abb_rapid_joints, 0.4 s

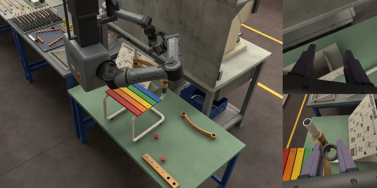R joints 112 43 -100 105 -43 53 -110, 428 -32 510, -34 71 -61, 92 38 -7, 30. L joints 106 30 -114 85 -56 4 -56, 640 155 324, 33 -16 -93, -41 -91 1, 55. Torso joints 413. Base. Camera -540 -1407 1593, 42 63 -66, 85 -53 3
T_ROB_R: MoveAbsJ [112.1,43.0,-99.7,104.7,-43.0,53.0,-109.8], vmax, fine, tool0;
T_ROB_R: g_MoveTo 29.6;
T_ROB_L: MoveAbsJ [106.3,29.9,-114.2,85.0,-56.3,4.5,-56.4], vmax, fine, tool0;
T_ROB_L: g_MoveTo 54.7;
Set_torso [413.4];
Set_base [0.0,0.0,0.0];

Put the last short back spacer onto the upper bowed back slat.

T_ROB_R: MoveAbsJ [117.8,36.7,-99.1,105.7,-45.2,58.6,-116.1], vmax, fine, tool0;
T_ROB_R: g_MoveTo 0.2;
Set_base [0.1,-0.1,0.0];
